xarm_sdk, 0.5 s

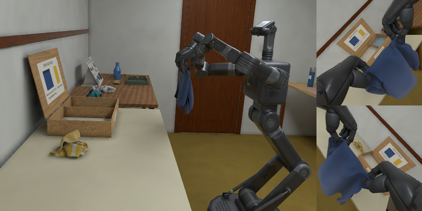R 502 -87 1203, 13 5 -99, 90 42 14, 0, tips 29 44 122, 21 59 127, 8 49 125, -12 47 121, -28 49 110. L 499 87 1204, 13 -5 -99, -91 39 -14, 0, tips 21 -48 120, 19 -64 127, 5 -57 126, -13 -51 122, -27 -53 109. Base. Camera 800 1899 1447, -8 -97 -24, -100 7 5
right.set_servo_cartesian([501.6, -86.5, 1203.4, 172.0, 0.5, 114.8])
right.set_gripper_position(0)
right.move_thumb(28.8, 44.2, 122.3)
right.move_index(21.1, 58.7, 127.4)
right.move_middle(7.8, 49.3, 124.8)
right.move_ring(-12.2, 46.7, 121.0)
right.move_little(-28.0, 48.8, 109.6)
left.set_servo_cartesian([499.3, 87.0, 1203.7, -172.1, 0.0, -112.9])
left.set_gripper_position(0)
left.move_thumb(21.3, -47.6, 120.4)
left.move_index(19.1, -63.8, 126.8)
left.move_middle(5.2, -56.6, 126.3)
left.move_ring(-12.9, -50.8, 121.9)
left.move_little(-27.0, -52.7, 108.9)
base.move(0.0, 0.0, 0.0)

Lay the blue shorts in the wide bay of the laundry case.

right.set_servo_cartesian([505.0, -86.1, 1202.3, 172.1, 0.4, 114.7])
right.move_thumb(21.5, 78.4, 101.5)
right.move_index(18.5, 28.5, 112.7)
right.move_middle(5.4, 39.7, 119.1)
right.move_ring(-12.2, 46.8, 121.1)
right.move_little(-27.9, 48.7, 109.6)
left.set_servo_cartesian([502.6, 87.6, 1202.7, -172.4, -0.2, -112.9])
left.move_thumb(21.2, -76.3, 102.3)
left.move_index(19.9, -34.7, 114.6)
left.move_middle(5.2, -42.8, 119.2)
left.move_ring(-12.8, -51.1, 121.8)
left.move_little(-27.0, -52.6, 108.9)
base.move(1.0, 0.2, 0.0)
